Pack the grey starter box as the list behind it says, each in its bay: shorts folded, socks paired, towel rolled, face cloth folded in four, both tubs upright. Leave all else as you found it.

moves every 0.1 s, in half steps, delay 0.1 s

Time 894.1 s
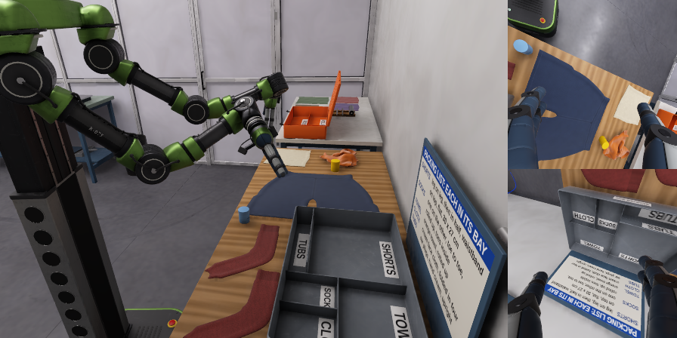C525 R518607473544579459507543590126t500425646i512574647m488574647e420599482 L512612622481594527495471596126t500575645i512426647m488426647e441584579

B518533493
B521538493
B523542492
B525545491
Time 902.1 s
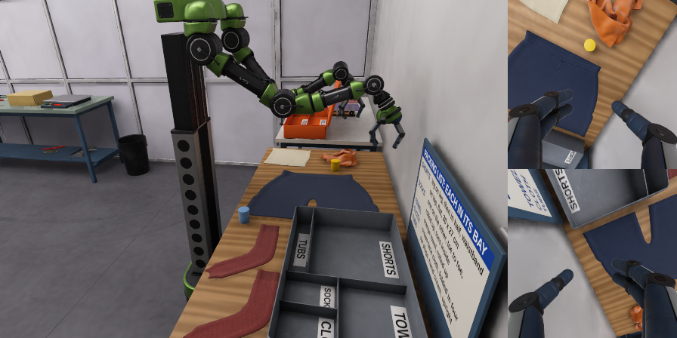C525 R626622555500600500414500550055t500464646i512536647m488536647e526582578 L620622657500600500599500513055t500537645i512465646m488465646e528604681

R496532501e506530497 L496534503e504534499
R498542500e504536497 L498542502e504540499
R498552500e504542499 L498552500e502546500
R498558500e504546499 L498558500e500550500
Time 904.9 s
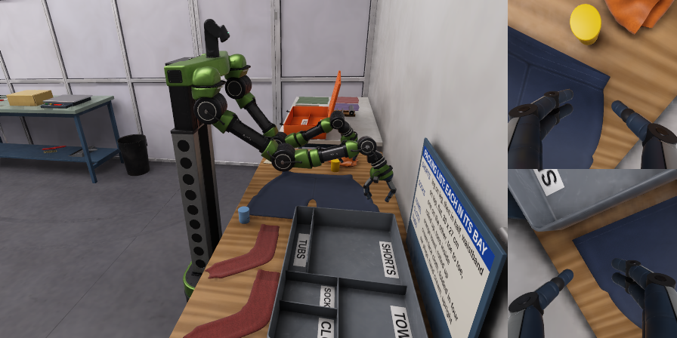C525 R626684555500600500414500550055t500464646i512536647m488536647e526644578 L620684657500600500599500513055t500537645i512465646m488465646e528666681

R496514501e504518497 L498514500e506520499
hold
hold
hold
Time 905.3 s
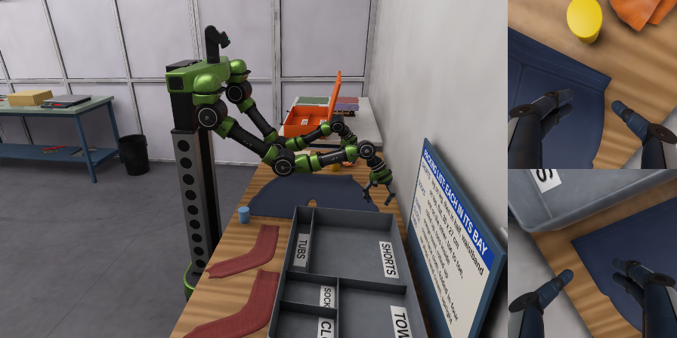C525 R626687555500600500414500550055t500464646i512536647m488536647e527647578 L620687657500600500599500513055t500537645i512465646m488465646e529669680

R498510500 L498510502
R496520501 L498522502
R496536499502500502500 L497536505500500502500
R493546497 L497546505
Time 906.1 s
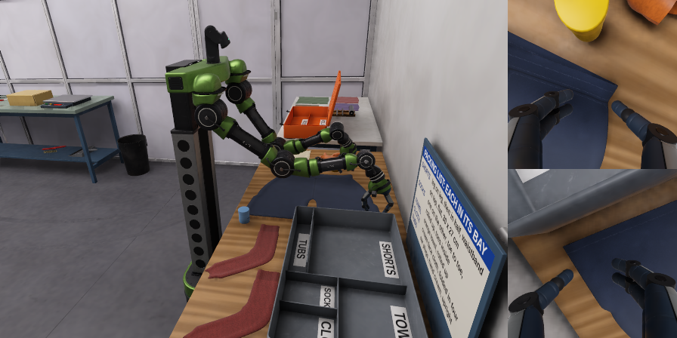C525 R625701554498600502413497550055t500464646i512536647m488536647e525649578 L620701658498600500599503513055t500537645i512465646m488465646e525671682

R493544497 L499544504
R493532497 L496534503
R496518499500498500500 L496518503500500500500
L498508500
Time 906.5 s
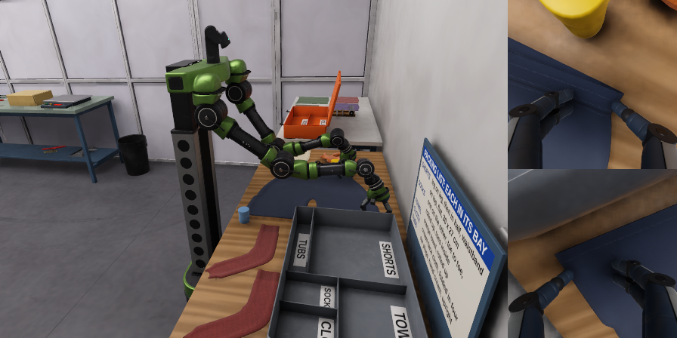C525 R624708554497600502413497550055t500464646i512536647m488536647e525650577 L619708659497600500599503513055t500537645i512465646m488465646e524672683

R498500500500500500500
hold
hold
R498502500 L498504500
R498506500 L498506500
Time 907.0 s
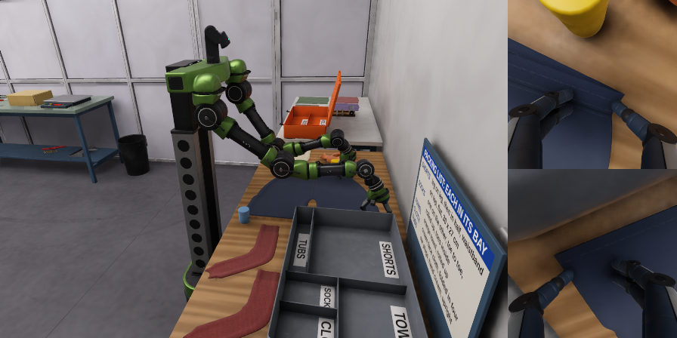C525 R624708554497600502413497550055t500464646i512536647m488536647e525649577 L620708659497600500599503513055t500537645i512465646m488465646e524672683

L498506500
L498506500
Rt500499500 Lt500501501
hold
Rt500498500
R496504501t500504500i500496500m500496500 L496506501t500496500i500504500m500504500
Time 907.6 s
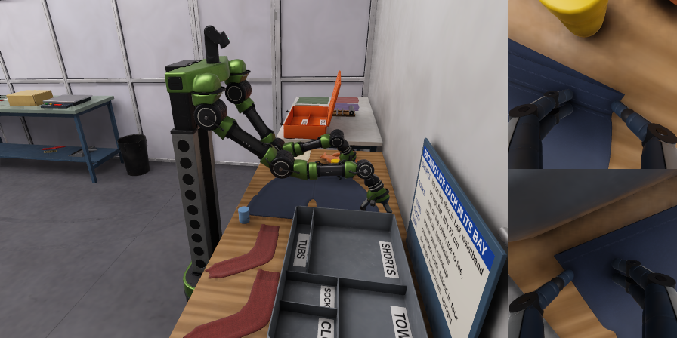C525 R624708553498600502413497550055t500464645i512536647m488536647e525649577 L620708659497600500599503513055t500536646i512464646m488464646e524672683

R494504503t500505500i500495500m500495500 Lt500495500i500505500m500505500
L492506501
R492504503t500505500i500495500m500495500 L490506500t500495500i500505500m500505500
R490504504t500505500i500495500m500495500 L490506500t500495500i500505500m500505500
R491504505t500505500i500495500m500495500 L490506500t500495500i500505500m500505500
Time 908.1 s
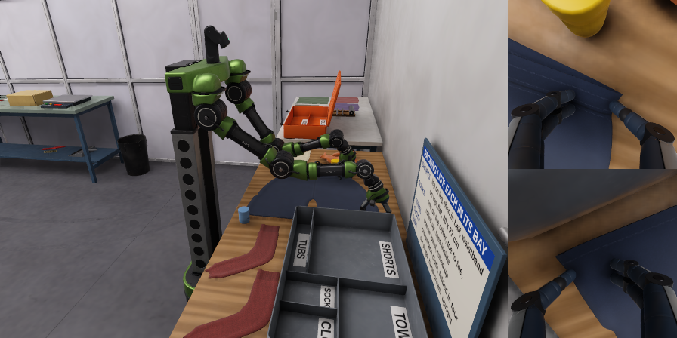C525 R624708554498600502413497550046t500468646i512532647m488532647e524650577 L619708658498600500599502513046t500533645i512468646m488470646e523673683

R491504505t500505500i500495500m500495500 L490506500t500495500i500505500m500505500
R490504504t500505500i500495500m500495500 L490506500t500495500i500505500m500505500
R490504504t500505500i500495500m500495500 Lt500495500i500505500m500505500
R490502504t500505500i500495500m500495500 L492504501t500495500i500505500m500505500
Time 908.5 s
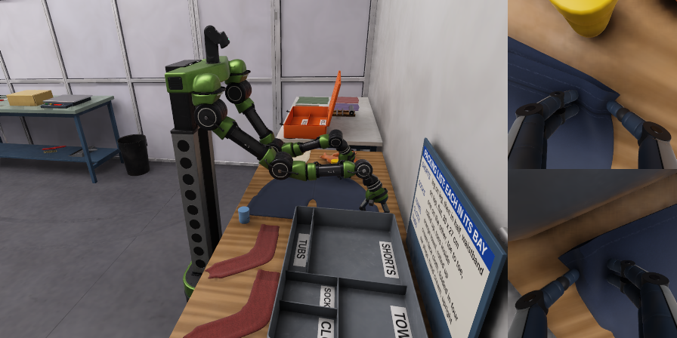C525 R623708554498600502413497550037t500473646i512528647m488527647e523652578 L618708658497600500599503513038t500528645i512473646m488475646e522673683

R492502503t500505500i500495500m500495500 L490504500t500495500i500505500m500505500
R492502503t500505500i500495500m500495500 L490504500t500495500i500505500m500505500
R492502503t500505500i500495500m500494500 L490504500t500495500i500505500m500505500
R490502504t500505500i500494500m500494500 L490504502t500495500i500505500m500505500
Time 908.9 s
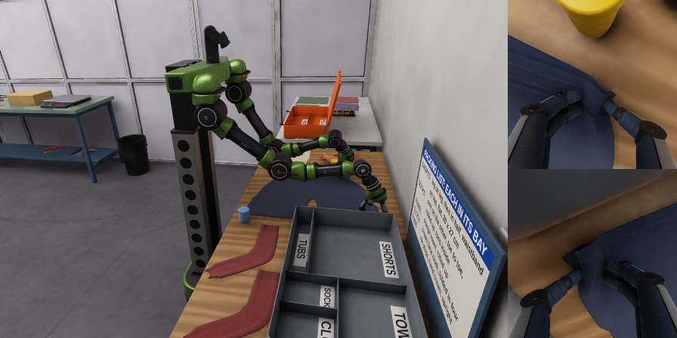C525 R622708555497600502413497550027t500479646i512523647m488523647e522653578 L617708658497600500599503513028t500523645i512477647m488479647e522674683

R490502504t500505500i500494500m500494500 L490504502t500495500i500505500m500505500
R492502503t500505500i500494500m500494500 L492504501t500495500i500505500m500505500
R492502503t500505500i500494500m500494500 L492504501t500495500i500505500m500505500
R492502503t500505500i500494500m500494500 L492504501t500495500i500505500m500506500
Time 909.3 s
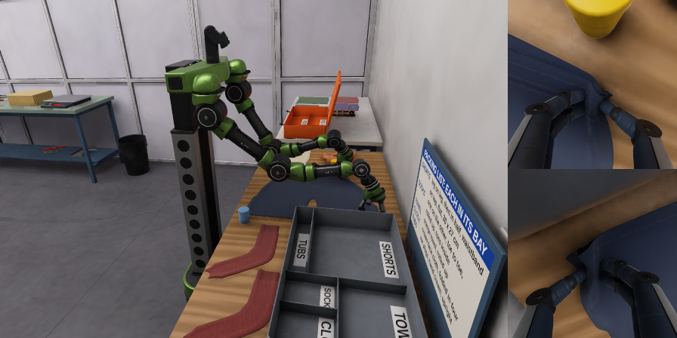C525 R621708556497600502413497550016t500484646i512518647m488517647e521654578 L616708658497600500599503513018t500518645i512482647m488484647e521674683

R492504503t500505500i500494500m500493500 L492504501t500495500i500505500m500506500
R494504503t500506500i500493499m500493499 L494504501t500495500i500505500m500506500
Rt500506500i500493499m500493499 Lt500495500i500505500m500506499
Rt500506499i500493499m500492499 Lt500495500i500505500m500507499
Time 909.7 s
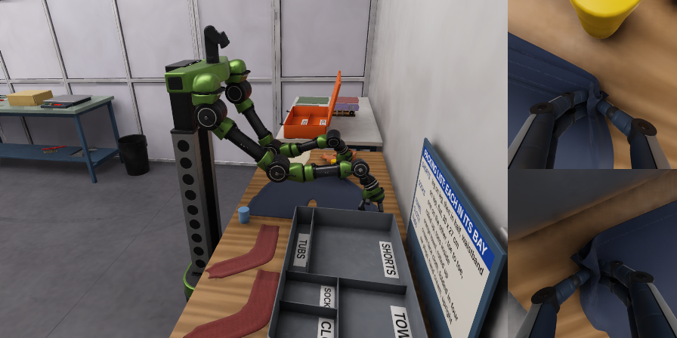C525 R620708556497600502413497550006t500490646i512513647m488512647e521655579 L615708658497600499599503513009t500513646i512486647m488489647e520674683

Rt500506499 Lt500495500i500505500m500507499
Rt500503499i500498499m500497499 Lt500494500i500506500
Rt500512494i500490496m500490495 Lt500499499i500506499m500502499
Rt500521488i500483492m500482491 Li500507499
Rt500527484i500478490m500477489 Lt500488495i500509496m500510496
Lt500479490i500516493m500517493
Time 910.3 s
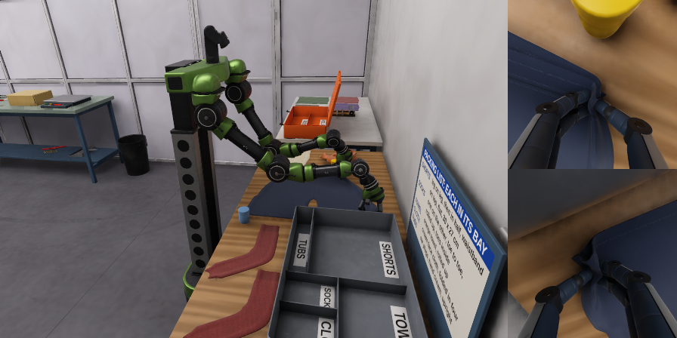C525 R620708556497600502413497550001t500493646i512512647m488510647e521655579 L615708658497600500599503513003t500511646i512490647m488491647e520674683

Ri500478490 Lt500472485i500521489m500523489
hold
hold
R496492501 L496500503m500522489
R494480503 L496496503
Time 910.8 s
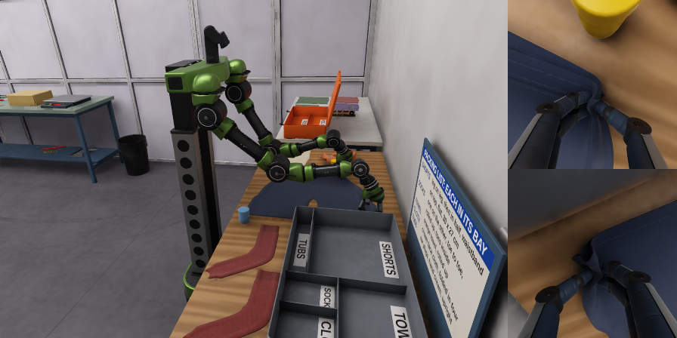C525 R620708556497600502413497550001t500493646i512512647m488510647e521655579 L615708658497600499599503513001t500509645i512491647m488492647e520674683

R492462503 L494490503
R489444506 L494482503
R483430507 L492474503
R479424507 L490470504
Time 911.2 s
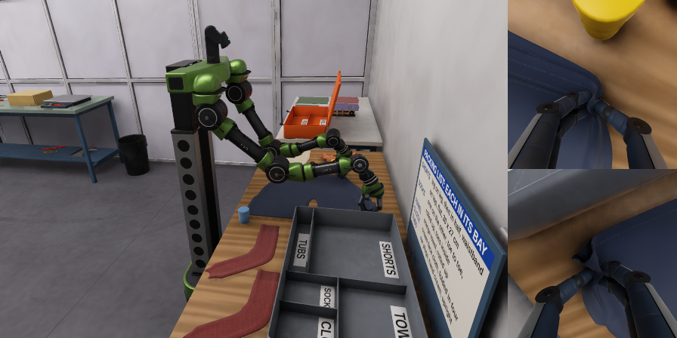C525 R618700557498600502413497550001t500493646i512511647m488510647e520656579 L614705658496600500599504513001t500509645i512491647m488492647e520675683

R473426508 L490470504
R467428509498500498500 L490472504
R461430512 L488472504500500498500
R459428512498500498500 L486472504
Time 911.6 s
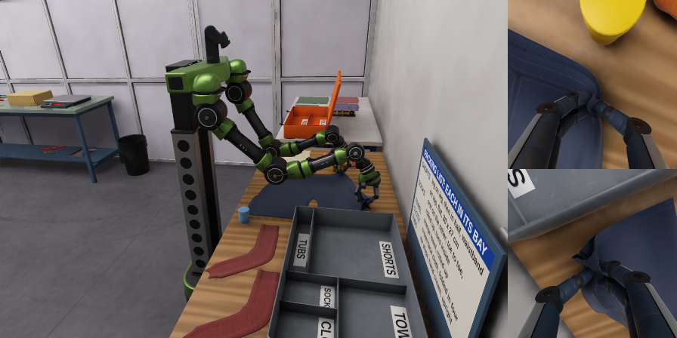C525 R613687558499600501413498550001t500493646i512511647m488510647e517659580 L613700658497600499599503513001t500509645i512491647m488492647e520675683

R457430513500500498500 L485472504502500498500
R455432511500500498500 L485472504501500496500
R451438512498500498500 L483474505
R445440513498500498500 L483476505499500496500
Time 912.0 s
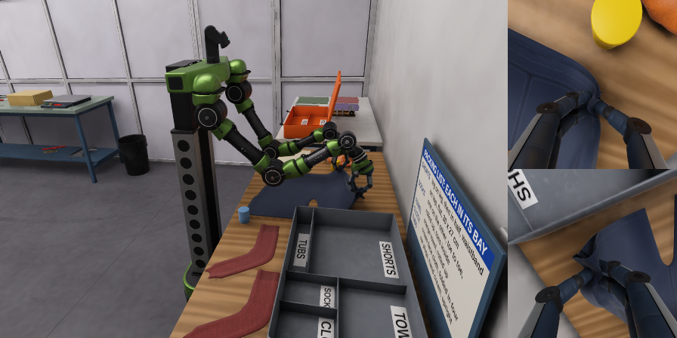C525 R606675560501600500413500550001t500493646i512511647m488510647e515661581 L610696659499600500599501513001t500509645i512491647m488492647e519675684

R440448516498500498500 L481476505499500496500
R436450516497500496500 L479476505501500496500
R434452516 L479478505501500496500
R434454516498500498500 L478478503501500496500
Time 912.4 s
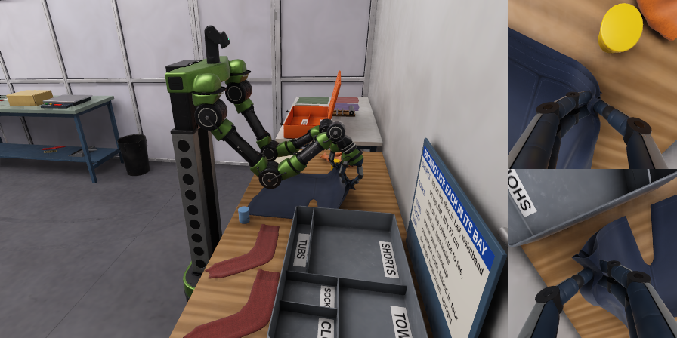C525 R595666563503600499413503550001t500493646i512511647m488510647e511665582 L607692660502600500599498513001t500509646i512491647m488492647e516677684

R440458516498500498500 L478480503501500496500
R446462515 L481482505501500496500
R455468511500500498500 L485486504
R465476508 L488490504500500498500
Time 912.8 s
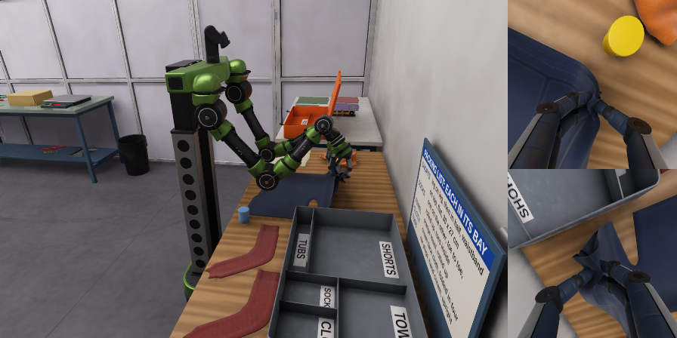C525 R585659566505600498413505550001t500493646i512511647m488510647e509667583 L604689661504600501599496512001t500509646i512491647m488492647e514678684

R478486503 L492494501500500498500
hold
hold
L498498502
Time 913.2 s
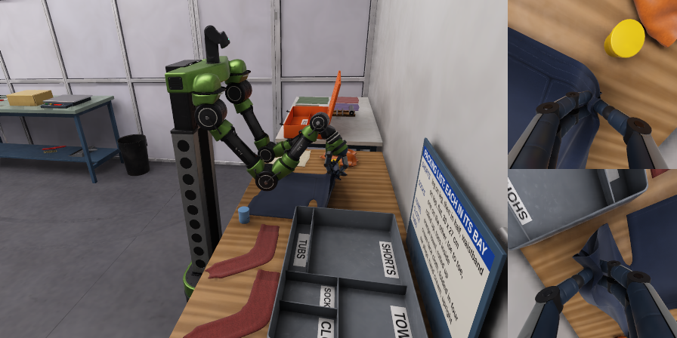C525 R583657566505600498413505550001t500493646i512511647m488510647e508667584 L603688661505600500599495512001t500509646i512491647m488492647e513678684

hold
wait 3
R500498500
hold
hold
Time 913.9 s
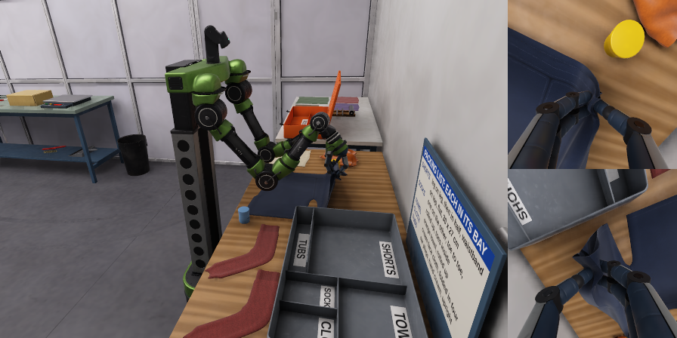C525 R583657566505600498413505550001t500493646i512511647m488510647e508667584 L603688661505600500599495512001t500509646i512491647m488492647e513678685

hold
B499500500
B492500500
B479500500
B465500500
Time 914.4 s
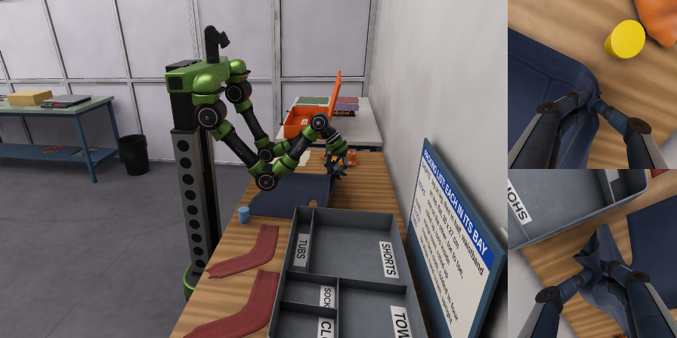C525 R582658566504600498413504550001t500493646i512511647m488510647e504667584 L601689661505600500599495512001t500509646i512491647m488492647e509678686

B453500500
B445500500
B442500501
B443500501
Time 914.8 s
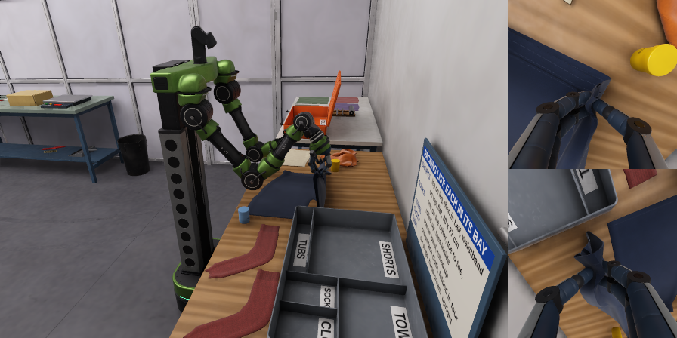C525 R559657572505600498413505550001t500493646i512511647m488510647e482667590 L579688666505600500599495512001t500509646i512491647m488492647e487678691

B448500500
B457500500
B469500500
B483500500
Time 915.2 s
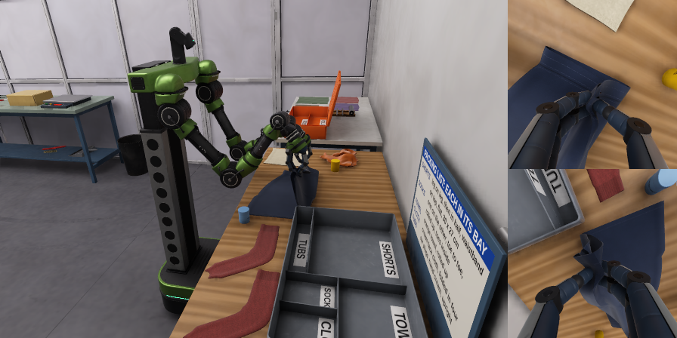C525 R539657577505600498413505549001t500493646i512511647m488510647e464667594 L559688671505600500599495513001t500509646i512491647m488492647e469678695

hold
hold
R502500500
hold
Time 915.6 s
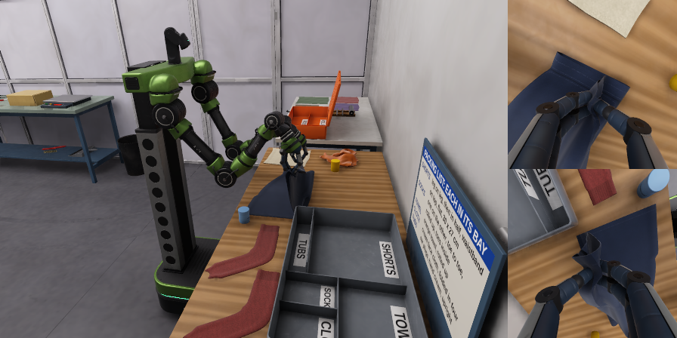C525 R538658577504600498413505550001t500493646i512511647m488510647e462667594 L557689672505600500599495513001t500509646i512491647m488492647e467678695

hold
hold
hold
hold
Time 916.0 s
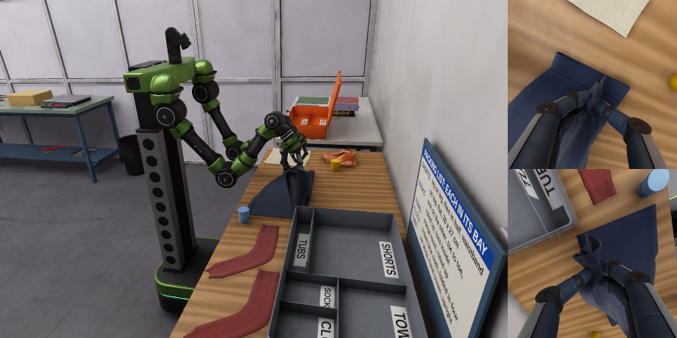C525 R536657577505600498413505550001t500493646i512511647m488510647e462667594 L556688672505600500599495513001t500509646i512491647m488492647e467678695

hold
hold
hold
hold
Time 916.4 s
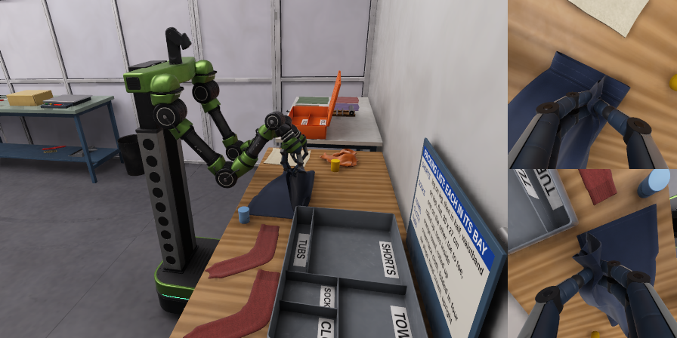C525 R537657577505600498413505550001t500493646i512511647m488510647e462667594 L557688672505600500599495513001t500509646i512491647m488492647e467678695

hold
R490506502500500498500 L496500501500500498500
R479512505497500496500 L494502501501500496500
R463522508495500493500 L490506502501500492500
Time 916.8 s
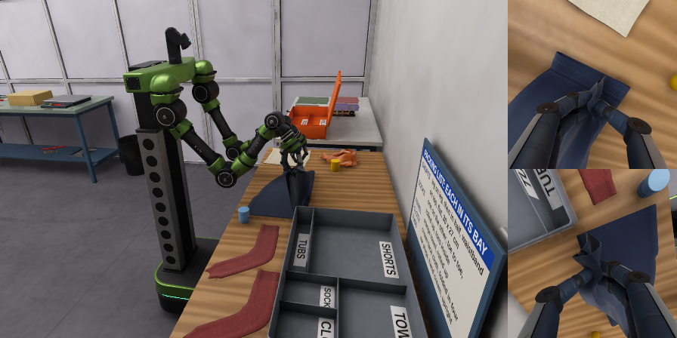C525 R536658577505600498413505550001t500493646i512511647m488510647e461668595 L557688672505600500599495513001t500509646i512491647m488492647e466678696

R451528510495500491500 L486508502502500488500
R441536511492500489500 L482512503502500486500
R435540514492500487500 L482512503503500483500
R431544515492500487500 L482514503503500483500
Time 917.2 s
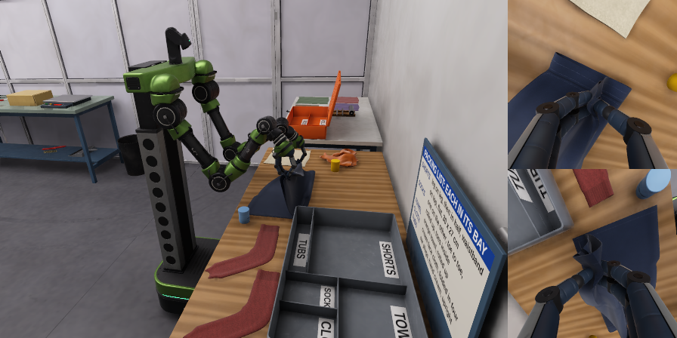C525 R528663579511599494414512549001t500493646i512511647m488510647e448676597 L555690672513599501598487512001t500509646i512491646m488492647e460681697

R431544515492500487500 L485512504501500484500
R433548514492500487500 L485514504501500484500
R437552514490500485500 L484516502501500484500
R443558513490500485500 L486518502503500483500
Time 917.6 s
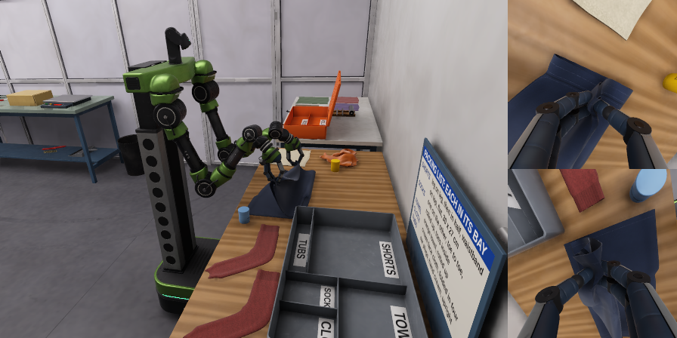C525 R516672581519597489415522548000t500493646i512511647m488510647e428684600 L552693673523597503597477512000t500509646i512492646m488492647e452684700

R447560510492500485500 L486518502503500481500
R451564510492500485500 L488518504501500482500
R453566509492500485500 L488520504501500484500
R457562509492500485500 L490518502501500484500
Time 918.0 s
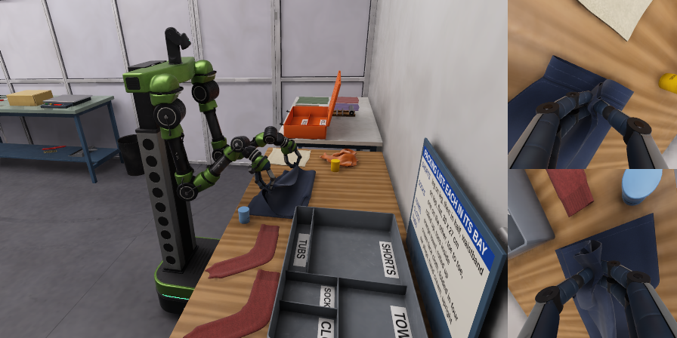C525 R507683583528595484418533547000t500493646i512511647m488509647e405687602 L550696673533594504594467512000t500509646i512492646m488492647e444686703

R461556508492500487500 L490516502502500486500
R467546507494500489500 L492512501502500488500i500519491
R474534504495500493500 L494510503501500492500
R484520502 L496506503501500494500
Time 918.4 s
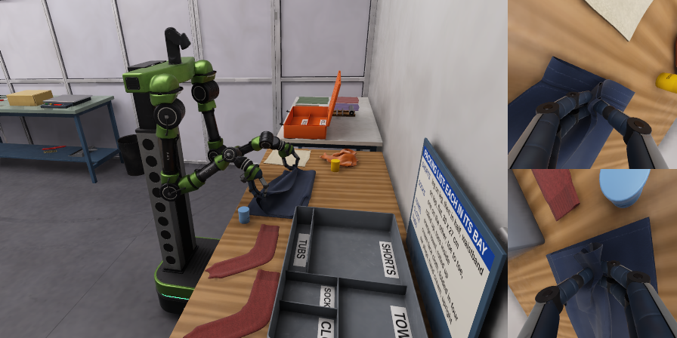C525 R501693584535591480421541545000t500493646i512511647m488509647e388685601 L549699673541591505591459511000t500509646i512492646m488492647e438686705

hold
hold
hold
R498498500
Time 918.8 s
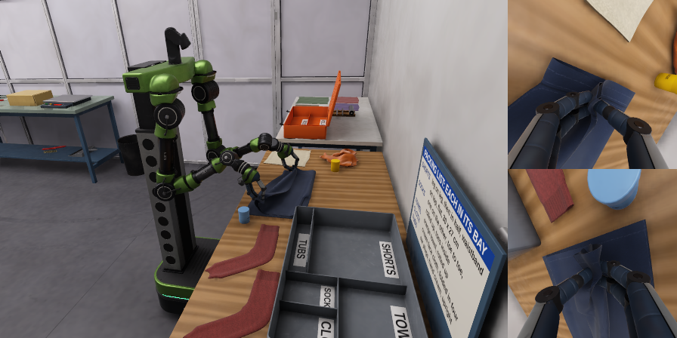C525 R500694584536591479421542545000t500493646i512511647m488509647e386685601 L549700673542590505590457511000t500509646i512492646m488492647e438687705

hold
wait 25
R496506501497500496500 L498502500499498496500
R494516501497500492500 L496506501501498492500
R488526502494500489500 L492510501502500488500
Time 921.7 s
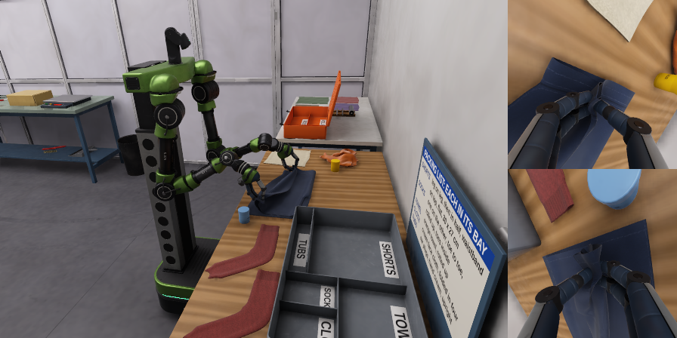C525 R500696584538590478422544545000t500493646i512511647m488509647e385685601 L549700673544590505589456511000t500509646i512492646m488492647e437687706

R486530502492500485500 L490512504502500486500
R484534502492500485500 L490516504501500484500
R486534502492500485500 L492516503501500482500
R488532502492500487500 L492514501501500484500
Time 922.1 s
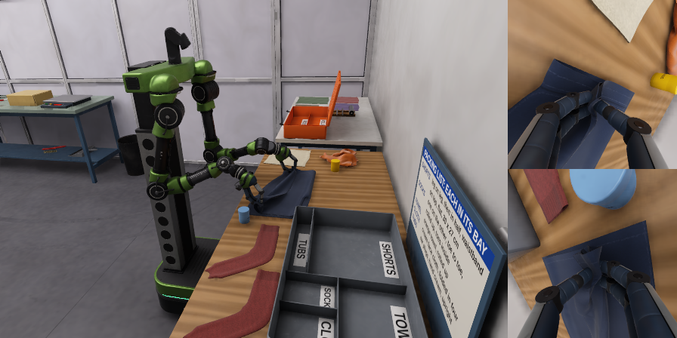C525 R498701585545585474426552542000t500493646i512511647m488509647e376682599 L548703674552585506584447511000t500509646i512492646m488492647e431687709

R490524502492500489500 L494510501502500488500
R492516499 L496506501
hold
R498502500500500498500
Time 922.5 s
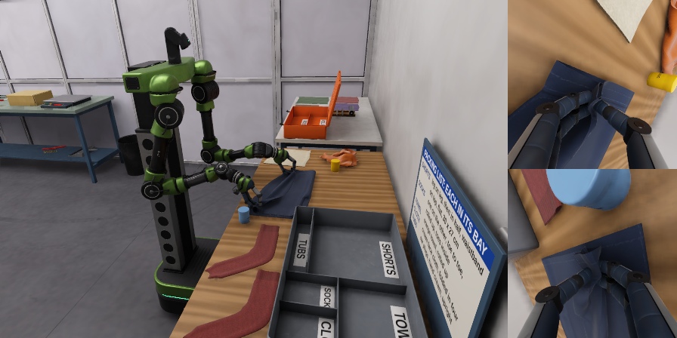C525 R497705585549582471429557541000t500493646i512511647m488509647e372681598 L547704674557582507582443510000t500509646i512492646m488492647e428687710

R498500500
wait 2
R498498500t500525485m500480490 L498498502t500475485i500518491
R498496500t500516490i500487493m500488493 L498496502t500484490i500510494m500513493
R498494500t500497497i500502498m500503498 L500494502t500502497i500495499m500496498
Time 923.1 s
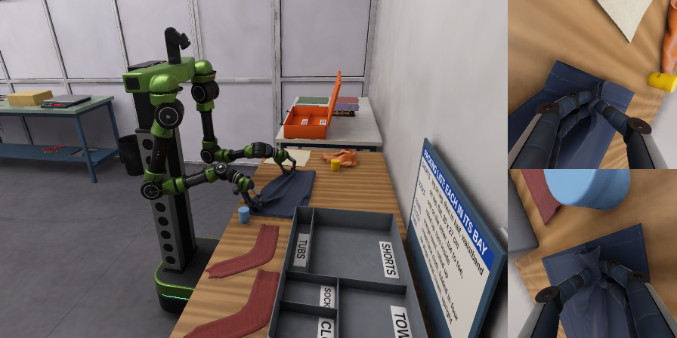C525 R497705585550582472429557541000t500492646i512511647m488509647e372681598 L547704674557582507582443510000t500510645i512492646m488492647e428687710

R500492498t500484500i500513500m500514500 L500492502t500514500i500485501m500485500
R500492498t500481501i500515501m500516501 L500492500t500517501i500483501m500483500
R498492500t500483502i500513501m500517501 L498492500t500516501i500486501m500483500
R498492502t500493500i500506500m500507500 L498494500t500507500i500494500m500493500
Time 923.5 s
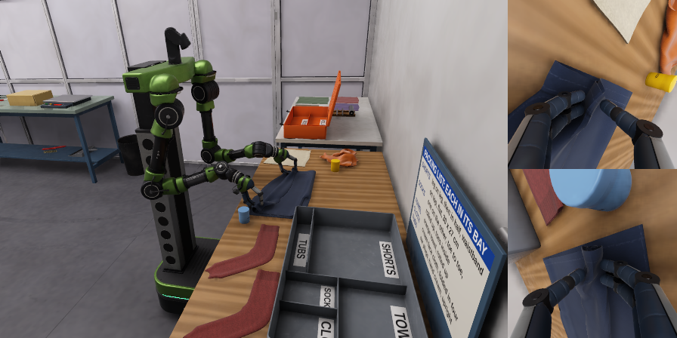C525 R497704584550582471429557541030t500476645i512523647m488523647e372681598 L547703674557582507581443510031t500525645i512477646m488477646e429687710

Rm500502500 L498494500t500501500m500499500
R500494500t500501500m500499500 L498494500
R498494500i500499500 L498492500
R498494500m500499500
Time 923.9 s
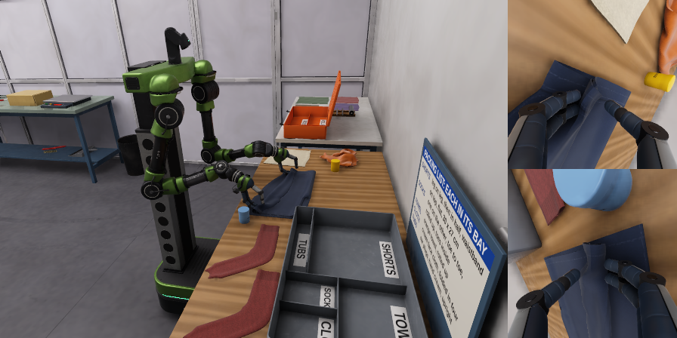C525 R497703585550582471429557541034t500474645i512525646m488525646e372681598 L547702674557582507581443510034t500526645i512475646m488475646e429687710

hold
hold
hold
R505496503503500504500t500491500i500509500m500508500 L499496496499500504500t500509500i500491500m500491500
R511494506505498509500t500483500i500517500m500517500 L498494490499500508500t500518500i500483500m500482500
